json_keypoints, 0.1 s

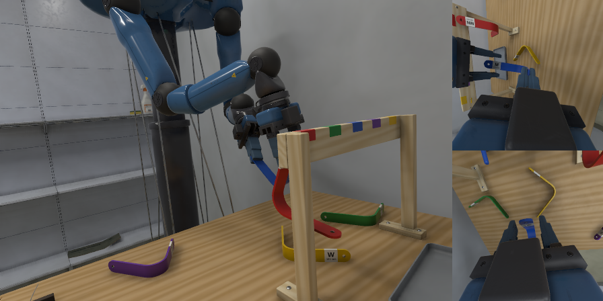R 595 -64 968, 20 11 -97, -9 -99 -13, 48. L 463 -49 962, 62 -40 -67, -67 16 -72, 4. Base. Camera 978 -547 1078, -78 61 -12, 62 78 -9
{"right": {"points": [571.3, -77.2, 1085.4, 598.1, -31.0, 972.7, 592.0, -97.9, 964.2]}, "left": {"points": [388.1, -0.8, 1042.6, 454.8, -47.4, 953.6, 471.0, -51.2, 970.9]}, "base": [0.0, 0.0, 0.000]}

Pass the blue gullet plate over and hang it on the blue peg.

{"right": {"points": [571.6, -76.6, 1082.4, 598.7, -30.4, 969.9, 592.7, -97.4, 961.3]}, "left": {"points": [387.4, -0.5, 1043.1, 455.8, -47.5, 955.9, 469.2, -50.6, 970.4]}, "base": [-0.1, 0.1, 0.000]}
